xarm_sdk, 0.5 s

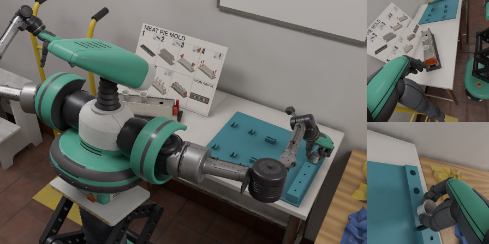R 553 -522 48, 0 -1 -100, 82 -57 0, 21, tips 15 27 125, 24 62 126, 6 64 126, -10 40 63, -21 40 57. L 245 461 229, -19 -15 -97, -62 78 0, 96, tips 15 12 123, 21 -106 124, 4 -106 125, -13 -107 122, -28 -104 102. Base. Camera -648 -762 1105, 64 44 -63, 58 -82 2
right.set_servo_cartesian([553.5, -521.6, 47.9, 179.9, 0.3, 55.1])
right.set_gripper_position(186)
right.move_thumb(15.0, 27.1, 124.5)
right.move_index(24.1, 62.3, 126.0)
right.move_middle(6.1, 63.8, 125.7)
right.move_ring(-10.1, 40.0, 63.4)
right.move_little(-21.2, 39.5, 57.1)
left.set_servo_cartesian([244.8, 461.0, 228.9, 180.0, -14.0, -141.5])
left.set_gripper_position(850)
left.move_thumb(15.1, 12.0, 123.1)
left.move_index(21.1, -105.7, 124.2)
left.move_middle(4.0, -106.2, 125.3)
left.move_ring(-12.5, -106.9, 121.6)
left.move_little(-28.1, -104.4, 102.2)
base.move(0.0, 0.0, 0.0)

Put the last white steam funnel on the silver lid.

right.set_servo_cartesian([550.7, -507.6, 118.5, 179.8, 0.3, 56.8])
right.set_gripper_position(54)
right.move_thumb(15.6, 37.2, 122.3)
right.move_index(22.8, 58.0, 124.8)
right.move_middle(6.0, 59.3, 123.9)
right.move_ring(-10.0, 40.4, 59.2)
right.move_little(-21.0, 39.5, 53.6)
left.set_servo_cartesian([244.8, 461.1, 228.9, 180.0, -14.0, -141.5])
